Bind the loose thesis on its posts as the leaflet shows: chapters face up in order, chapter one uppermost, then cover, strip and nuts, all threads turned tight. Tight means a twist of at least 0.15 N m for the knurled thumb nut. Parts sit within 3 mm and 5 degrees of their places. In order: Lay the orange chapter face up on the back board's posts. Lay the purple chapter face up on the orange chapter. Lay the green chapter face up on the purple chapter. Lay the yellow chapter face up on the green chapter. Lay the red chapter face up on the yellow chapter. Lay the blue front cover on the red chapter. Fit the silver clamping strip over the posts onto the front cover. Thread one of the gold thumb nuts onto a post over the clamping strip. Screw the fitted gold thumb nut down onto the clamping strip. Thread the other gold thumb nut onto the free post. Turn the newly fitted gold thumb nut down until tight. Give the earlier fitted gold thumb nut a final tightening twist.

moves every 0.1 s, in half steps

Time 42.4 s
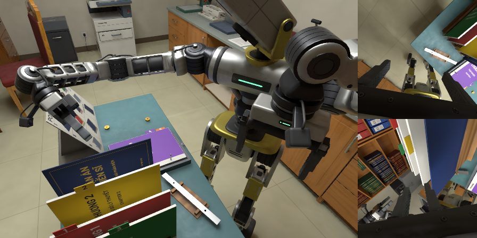C540 R441603348569559458472575560030e443591427 L546585316500600500416500554110e616543311

R542504384533504531500
R546520391535506538500
R551532398536508544500
R553540409536510546500
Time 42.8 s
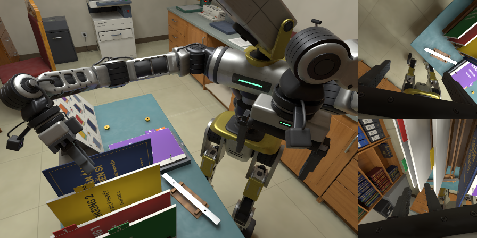C540 R451606324549583475458548577030e450582401 L546585316500600500416500554110e616543311

R553544421533512547500
R548550432531512547500
R544548442528512544500
R538540455521510537500
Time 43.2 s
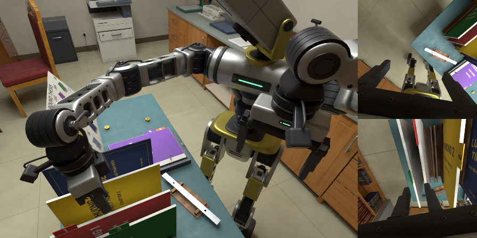C540 R462615308516598494455513588030e465577381 L546585316500600500416500554110e616543311

R529530469515506527500
R515516485507504516500
hold
R498500500500500500500
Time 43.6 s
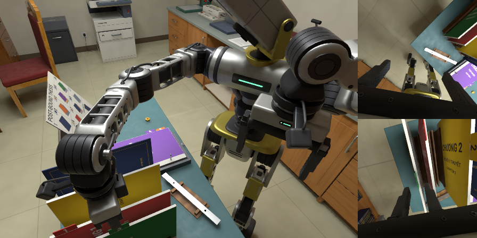C540 R466619304503600501457500590030e472576374 L546585316500600500416500554110e616543311

hold
hold
hold
hold
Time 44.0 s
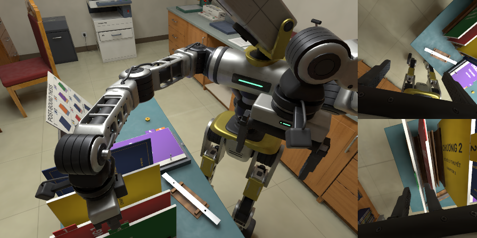C540 R466619304503600501457500590030e473576374 L546585316500600500416500554110e617543311

R500502502
hold
hold
hold
R500534500
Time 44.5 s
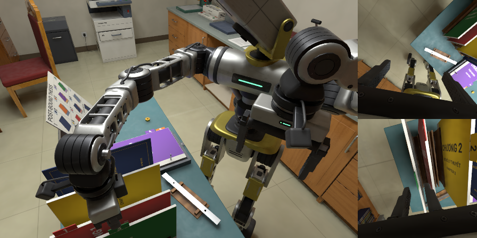C540 R466619304503600501457500590030e472576374 L546585316500600500416500554110e617543311

R500568500
R498588500
R500586498
R500578500
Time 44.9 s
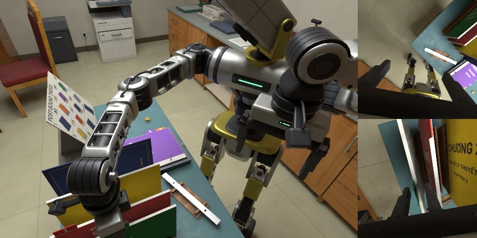C540 R466636304504600501457500590030e471585375 L546585316500600500416500554110e617543311

R500564500
R500536500
hold
R500500500
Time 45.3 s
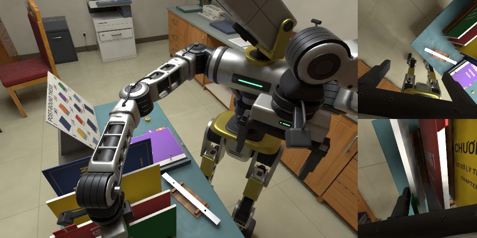C540 R466645304503600501457500590030e471589375 L546585316500600500416500554110e617543311

hold
R500500500500502500470
hold
hold
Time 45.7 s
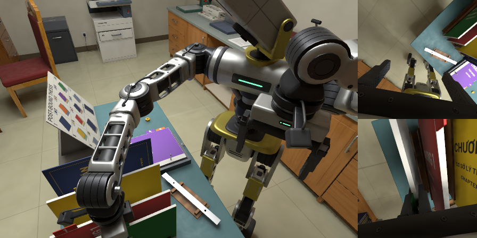C540 R466645304503600501458500591006e471589376 L546585316500600500416500554110e617543311

hold
R500494500
R500464500
R500428500
R500408500498498500500
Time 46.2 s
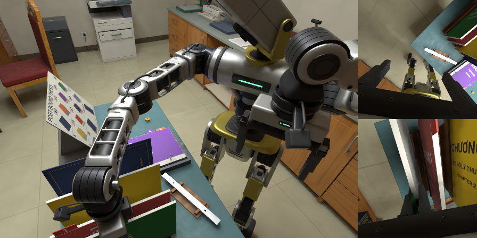C540 R466638304504600501458500591007e471585376 L546585316500600500416500554110e616543311

R499404504493498495500
R497410514480494480500
R495418527468490465500
R492430539459486459500
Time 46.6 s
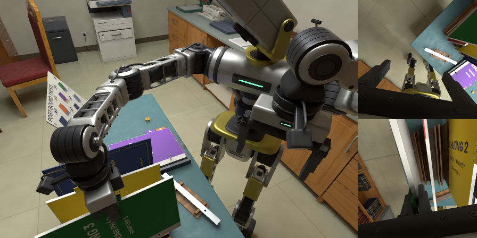C540 R465619307517598488455519587007e461580384 L546585316500600500416500554110e617543311

R491436547455486458500
R487442555455486458500
R484446562455484458500
R479450575453484460500
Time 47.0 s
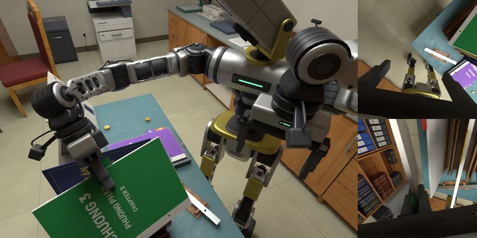C540 R463606319548579462458559569007e448587407 L546585316500600500416500554110e617543311

R472454590453486462500
R464462607454486464500
R460468618456484467500
R457478624459486471500
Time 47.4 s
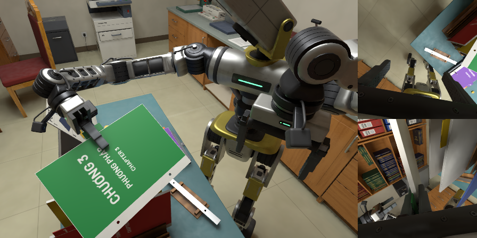C540 R455598341570547447471587540007e444596433 L546585316500600500416500554110e617543311

R455488626464490476500
R456500628467492479500
R458508628467494481500
R460518629468498485500
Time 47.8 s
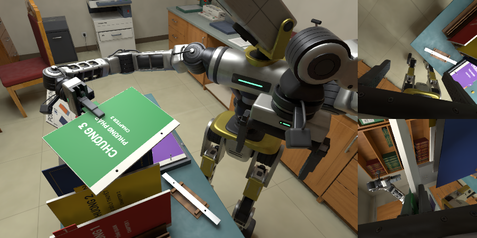C540 R446598368579522443484598514007e447596456 L546585316500600500416500554110e617543311

R464528627468502487500
R471540623466506487500
R479554616466512487500
R493572605465520489500
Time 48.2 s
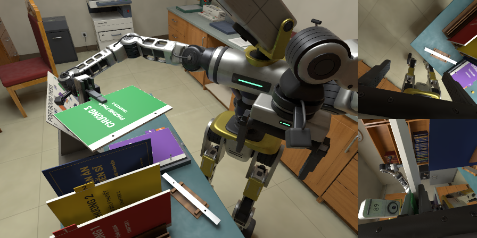C540 R440606394577499436492599490007e452583470 L546585316500600500416500554110e617543311

R508588593469526490500
R523602578480526490500
R534610564492524490500
R545618552504522493500
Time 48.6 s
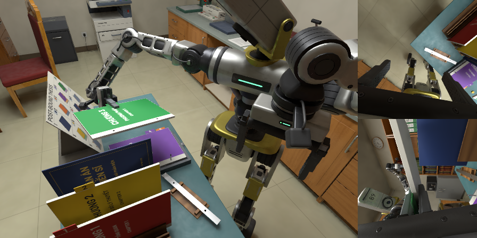C540 R444627411563484424495597476007e453581472 L546585316500600500416500554110e617543311

R550620545516520493500
R551620539525518495500
R550614535529518496500
R541594529527514495500
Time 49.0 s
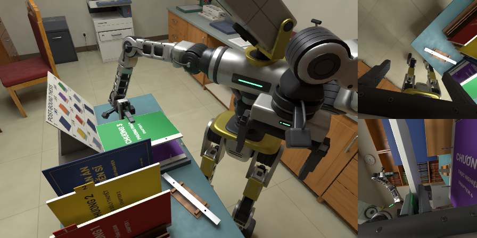C540 R454653420550496413496600493007e454588473 L546585316500600500416500554110e617543311

R533570521524512495500
R516536511
R505510503502502498500
hold
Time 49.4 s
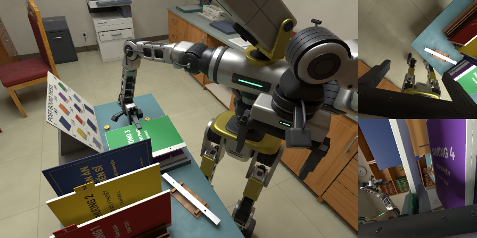C540 R458663423545506411498600505007e454590473 L546585316500600500416500554110e617543311

hold
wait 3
R502498498
R502498498496500499500
hold
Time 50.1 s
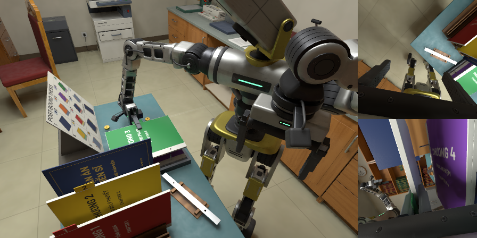C540 R458662422545505411497600505007e454590473 L546585316500600500416500554110e617543311

hold
R500504498
R500510498
R500514498
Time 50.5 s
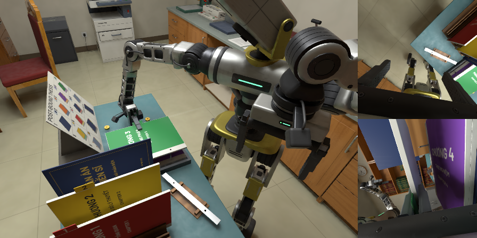C540 R458664422545505411498600504007e455592473 L546585316500600500416500554110e617543311

R500514498498500498500
R500514498
R500510500
R502506500
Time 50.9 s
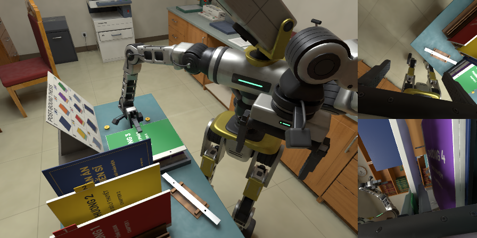C540 R458667422545505411498600504007e455595473 L546585316500600500416500554110e617543311

hold
R500500500
hold
hold
hold
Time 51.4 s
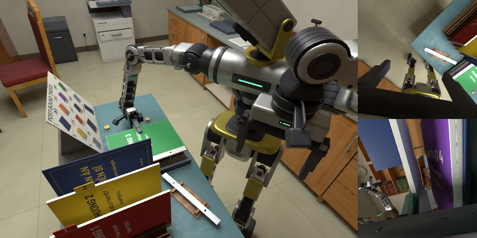C540 R458668422545505411498600505007e455596473 L546585316500600500416500554110e617543311

R500502500
R502504500
R502506500
R500506500
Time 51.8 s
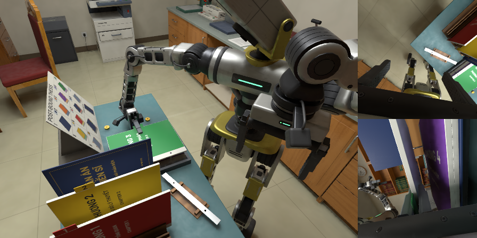C540 R459669422545505411498600505007e455597473 L546585316500600500416500554110e617543311

R500504498
R500504498
R500504500500500500500
R500502500502500500500
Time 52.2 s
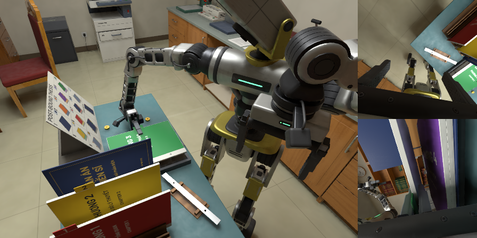C540 R458670422545506411498600505007e456598473 L546585316500600500416500554110e617543311

R500502500502500502500
R502502500502500502500
R502504500504500501500
R500506500504500501500
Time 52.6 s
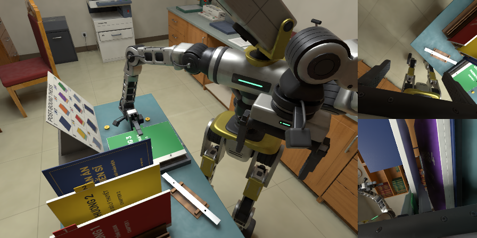C540 R459671422545510411496600509007e455597473 L546585316500600500416500554110e617543311

R500508498505500503500
R500506498505500503500
R502504498
R502502500500500500500
